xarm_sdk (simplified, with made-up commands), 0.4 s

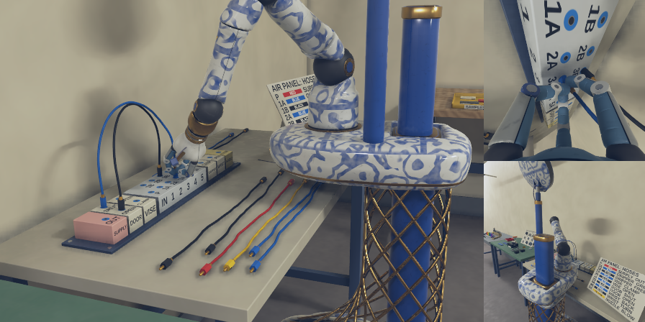R 474 155 77, 52 -34 -78, 64 -45 62, 1, tips 0 2 136, 12 3 145, -11 4 145. Base. Camera -128 1542 530, 27 -92 -27, -96 -28 -3
arm.set_servo_cartesian([474.5, 155.3, 76.8, 141.6, -1.0, 55.7])
arm.set_gripper_position(7)
arm.move_thumb(0.0, 1.6, 136.4)
arm.move_index(11.7, 3.5, 145.4)
arm.move_middle(-11.2, 3.8, 145.2)
base.move(0.0, 0.0, 0.0)

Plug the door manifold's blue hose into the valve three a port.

arm.set_servo_cartesian([460.3, 164.3, 99.3, 142.9, -0.8, 55.6])
arm.set_gripper_position(160)
arm.move_thumb(0.0, -20.9, 146.9)
arm.move_index(18.3, 11.5, 147.0)
arm.move_middle(-18.8, 11.0, 146.7)
base.move(0.0, -0.1, 0.0)
